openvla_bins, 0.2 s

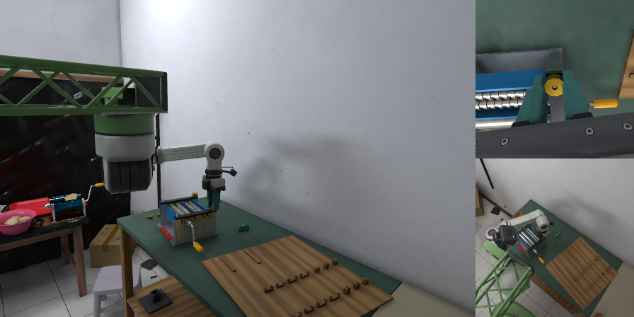R -99 193 1165, -3 98 21, 63 18 -76, 24. Base. Camera 569, 4 -98 -21

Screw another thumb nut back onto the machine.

129 128 128 128 128 128 105 128 128 128
